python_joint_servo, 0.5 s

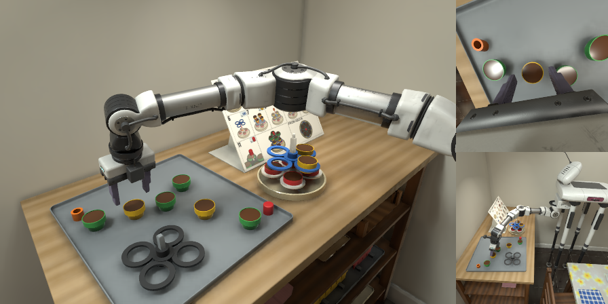R joints -10 98 -98 62 -94 82 72, 797 419 73, 26 -1 -97, 1 -100 1, 66. Torso joints 633. Base. Camera 179 615 482, 69 -56 -46, -65 -76 -4
arm.servo_j([-0.167, 1.705, -1.719, 1.080, -1.637, 1.427, 1.251])
arm.gripper.move(0.066)
torso.move(0.633)
base.move(0.000, 0.000, 0.000)

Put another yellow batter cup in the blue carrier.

arm.servo_j([-0.170, 1.662, -1.745, 1.085, -1.663, 1.386, 1.269])
arm.gripper.move(0.047)
